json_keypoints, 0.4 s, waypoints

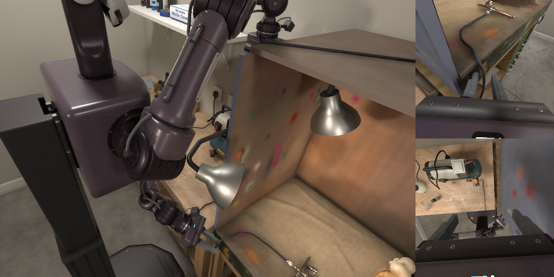R 514 -90 568, 0 0 -100, 0 -100 0, 110. L 252 -260 57, 50 -71 -50, -82 -58 0, 26. Camera -73 -554 850, 52 61 -60, 79 -61 7
{"right": {"points": [513.8, -89.8, 688.4, 514.0, -24.8, 568.4, 514.0, -154.8, 568.4]}, "left": {"points": [192.3, -175.5, 117.4, 233.6, -273.6, 57.4, 271.0, -247.2, 57.5]}}

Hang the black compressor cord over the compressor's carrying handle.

{"right": {"points": [515.0, -90.4, 687.7, 515.2, -25.4, 567.7, 515.3, -155.4, 567.7]}, "left": {"points": [196.0, -177.1, 116.2, 246.6, -268.5, 56.2, 265.4, -255.3, 56.3]}}
